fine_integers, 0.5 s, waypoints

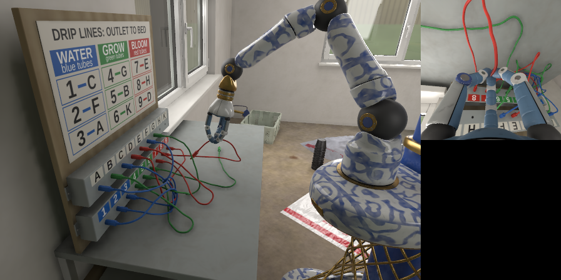R 453 -290 141, 24 8 -97, 51 84 20, 0, tips 0 -7 147, 7 5 146, -4 3 147. Base. Camera 632 582 529, -17 -90 -40, -98 18 0
45321,-29003,14146,8061,28059,2206,0,0,-657,14702,661,523,14620,-440,347,14678,0,0,0

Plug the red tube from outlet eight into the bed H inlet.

43858,-35112,11214,13904,27442,1041,2201,0,1498,13402,-1710,-974,12753,2005,-1138,12673,9,-3,1
